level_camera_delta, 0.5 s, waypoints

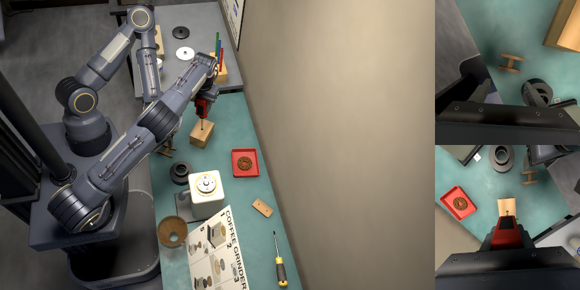R -2 1046 809, -1 100 0, -91 -1 40, 42. L -167 1181 710, 0 100 0, 97 0 -23, 72. Base. Camera 1281, 5 85 52, 100 -5 0

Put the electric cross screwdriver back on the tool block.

R500510500500500500490 L500500500500500500500 B500500500
